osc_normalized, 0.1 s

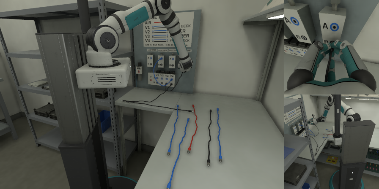R 582 551 262, 22 93 -29, 55 -36 -75, 6, tips 0 -10 146, 11 -4 146, 6 10 146, -7 9 146, -10 -3 146. Base. Camera 224 -713 530, 1 93 -37, 100 -2 -2

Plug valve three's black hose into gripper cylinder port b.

[0.008, 0.012, 0.004, 0.000, 0.000, 0.000, 0.40, 0.000, 0.000, 0.000, 0.000, 0.000, 0.000, 0.000, 0.000, 0.000, 0.000, 0.000, 0.000, 0.000, 0.000, 0.000, 0.000, 0.000, 0.000]
